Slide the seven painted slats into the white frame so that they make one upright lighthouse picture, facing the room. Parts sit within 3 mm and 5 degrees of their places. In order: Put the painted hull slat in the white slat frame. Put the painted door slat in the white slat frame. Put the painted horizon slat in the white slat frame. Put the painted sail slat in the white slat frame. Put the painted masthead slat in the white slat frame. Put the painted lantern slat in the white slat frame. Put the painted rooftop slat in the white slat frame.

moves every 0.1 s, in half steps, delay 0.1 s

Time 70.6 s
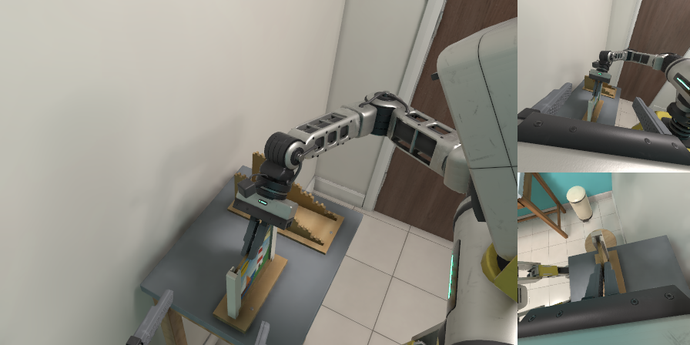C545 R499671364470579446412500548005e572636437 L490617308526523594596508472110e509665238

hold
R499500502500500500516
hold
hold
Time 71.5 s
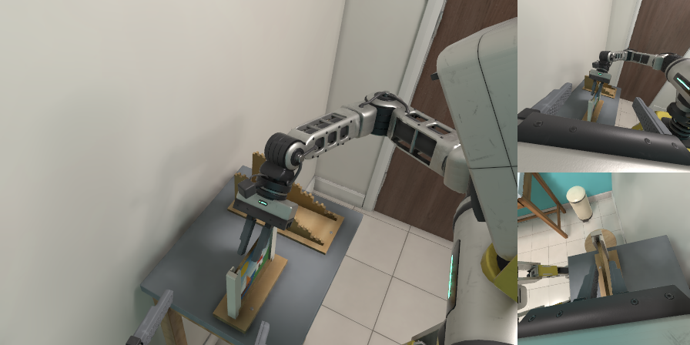C545 R499671364470579446412500548021e572635437 L490617308526523594596508472110e509665238

R503438505498500499540
R514430518497502500540
R525430533495504503540
R534436544488508509540
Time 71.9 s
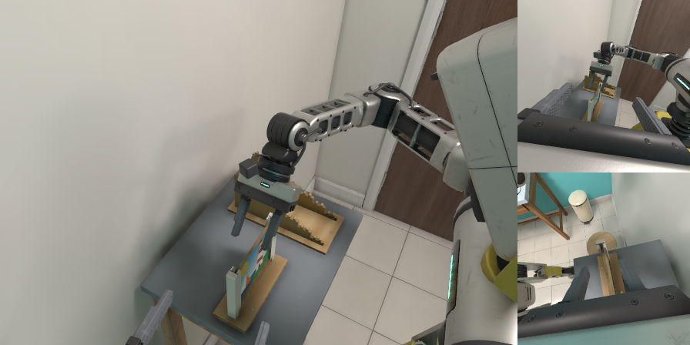C545 R500658366470578446413500549061e574630438 L490617308526523594596508472110e509665238

R540442552482514514532
R544448557479514514500
R544450560480512512500
R541456558484512510500
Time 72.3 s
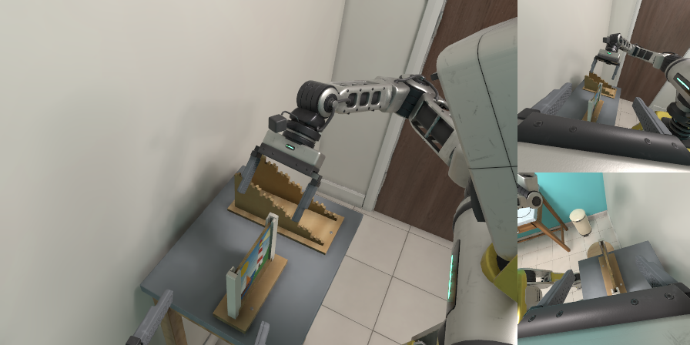C545 R508647376460570441417499555110e592629445 L490617308526523594596508472110e509665238

R537462550485510509500
R527472537489506507500
R515484522493504505500
R505494509
